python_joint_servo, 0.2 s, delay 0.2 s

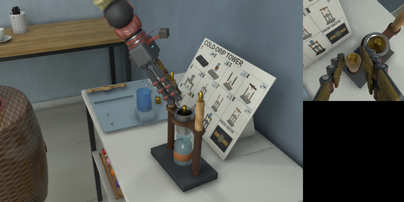R joints 13 0 41 108 -88 18 -65, 562 -210 226, 40 -41 -82, -71 -71 1, 36. Torso joints 251. Base. Camera 83 -908 664, 44 76 -48, 86 -51 -2
arm.servo_j([0.224, 0.002, 0.716, 1.880, -1.537, 0.320, -1.134])
arm.gripper.move(0.036)
torso.move(0.251)
base.move(0.000, 0.000, 0.000)

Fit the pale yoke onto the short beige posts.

arm.servo_j([0.219, -0.005, 0.704, 1.895, -1.525, 0.322, -1.143])
